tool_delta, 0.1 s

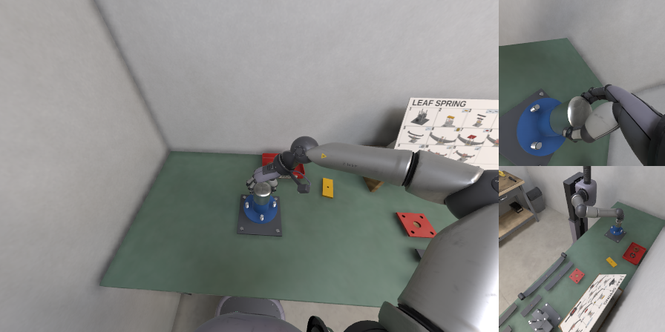R 43 466 302, 0 100 0, -100 0 5, 50, tips 13 9 105, 21 71 105, 5 71 105, -9 36 47. Base. Head 4 49. Camera 645, 0 75 66, 100 0 0

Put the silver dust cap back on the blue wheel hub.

R500500501500500500485t506552477i497472493m499472491r500500500 B500500500
